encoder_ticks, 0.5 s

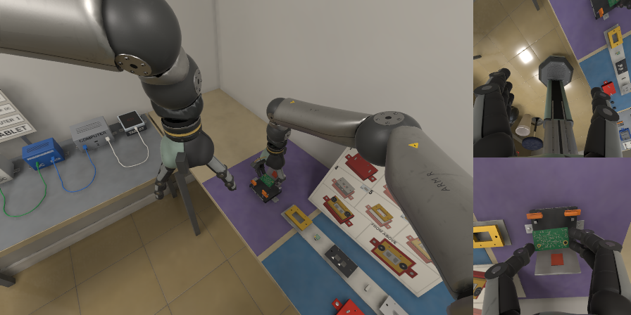R joints 86 11 -111 52 -70 10 98, 652 -130 939, -1 0 -100, 81 59 0, 56, tips 0 -38 145, 23 34 146, 0 35 147, -23 97 134. L joints 132 27 -106 124 -71 33 -82, 402 88 1225, 0 0 -100, 0 -100 0, 126, tips 0 76 145, 23 -74 147, 0 -74 147, -23 -74 147. Torso joints 858. Base. Camera 138 2 1585, 69 0 -72, 0 -100 0
3029,2170,787,2641,1247,2165,3162,56,0,-38,145,23,34,146,0,35,147,-23,97,134,3555,2351,837,3464,1240,2422,1113,126,0,76,145,23,-74,147,0,-74,147,-23,-74,147,858,0,0,2048

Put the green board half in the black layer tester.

3009,2151,780,2594,1266,2174,3143,52,0,-37,145,23,34,146,0,34,146,-23,98,134,3555,2352,836,3463,1240,2422,1112,126,0,76,145,23,-74,147,0,-74,147,-23,-74,147,858,0,0,2048
